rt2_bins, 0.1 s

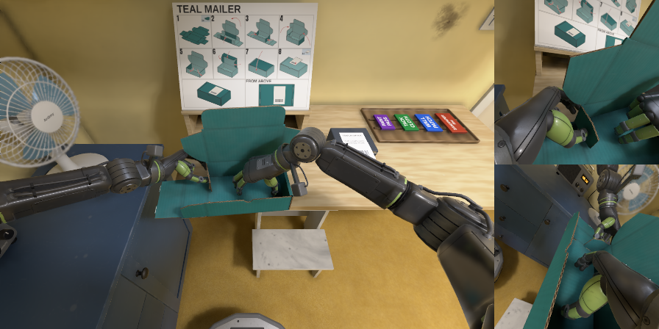R 466 -25 877, 9 1 -100, 8 100 2, 81, tips 15 -3 124, 24 94 125, 6 93 125, -10 41 63, -22 39 57. L 516 124 899, 0 -77 -64, -100 -2 1, 37, tips 14 -20 124, 23 -72 125, 6 -72 125, -10 -40 66, -22 -39 60. Base. Head 0 49. Camera 98 1 1410, 66 0 -75, 0 -100 0

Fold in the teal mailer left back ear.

0 128 128 128 128 128 128 49 128 128 128 128 128 128 128 128 128 128 128 128 128 128 129 128 127 128 128 128 128 159 128 128 128 128 128 128 128 128 128 128 128 128 128 128 128 128 128 128 128 128
